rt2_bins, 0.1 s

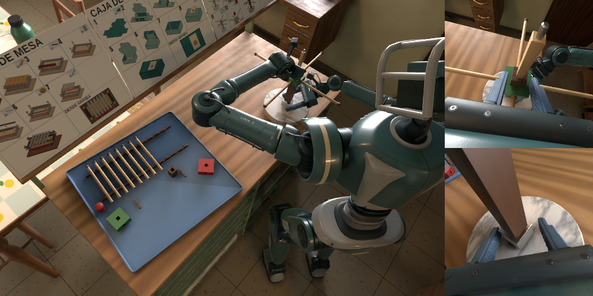R 497 119 860, 3 85 -52, 100 -4 0, 67. L 484 129 1054, 50 -56 -67, -74 -67 0, 38. Base. Camera -382 544 1916, 53 -10 -84, -11 -99 4

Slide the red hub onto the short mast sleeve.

0 128 128 128 128 128 128 101 118 141 132 128 129 121 87 128 128 128
